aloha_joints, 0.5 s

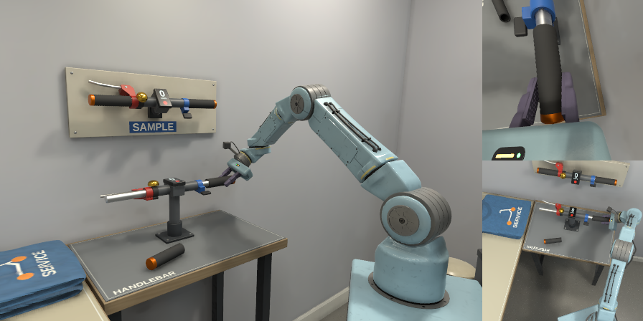R joints 30 47 -11 80 -88 -86 -115, 645 -239 165, 51 62 -60, 85 -47 25, 30. Torso joints 527. Base. Camera 182 775 410, 35 -92 -16, -93 -36 2
[0.527, 0.813, -0.187, 1.398, -1.538, -1.492, -2.004, 0.42, 0.527, 0.000, 0.000, 0.000]

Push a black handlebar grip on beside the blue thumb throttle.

[0.454, 0.803, -0.184, 1.417, -1.534, -1.422, -2.007, 0.00, 0.527, 0.000, 0.000, -0.002]
